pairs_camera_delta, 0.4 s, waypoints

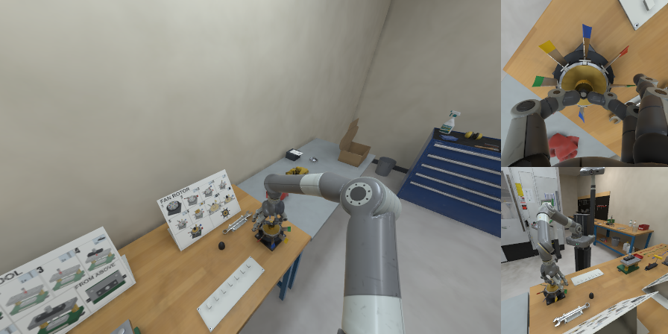R 113 307 922, 0 84 54, -100 0 -1, 11, tips 0 -20 158, 30 94 177, 0 15 161, -30 95 176. Base. Camera 870, 0 -84 -54

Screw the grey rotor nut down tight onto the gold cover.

position x=+0 y=-1 z=-1 rotation rx=+0.0 ry=-1.9 rz=-1.2 grip=+5 thumb thumb_x=+0 thumb_y=-3 thumb_z=+0 index index_x=+0 index_y=+1 index_z=+0 middle middle_x=+0 middle_y=+3 middle_z=+0 ring ring_x=+0 ring_y=+0 ring_z=+0 | base forward=+0 left=+0 turn_left=+0.0
